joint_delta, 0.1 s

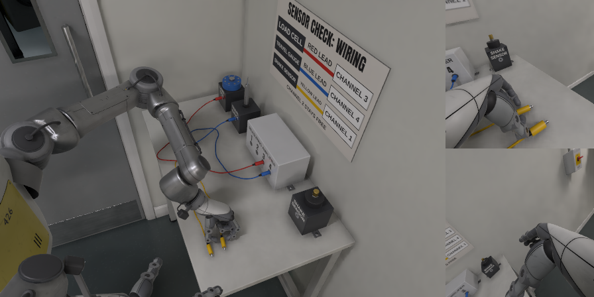R joints -39 147 69 144 -130 58 3, 470 -80 328, 45 74 -50, 84 -55 -5, 104, tips 9 -10 133, 25 112 135, 7 113 135, -11 113 131. L joints 59 67 -72 122 -143 55 -80, 548 164 9, 5 -37 -93, -99 -15 0, 11, tips 16 -31 123, 18 -70 123, 7 -47 80, -11 -43 71. Torso joints 705. Camera 525 -321 894, 4 70 -71, 100 -6 0

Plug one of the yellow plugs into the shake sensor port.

L493495499498488500504499t500500500i500500500m500500500r500500500
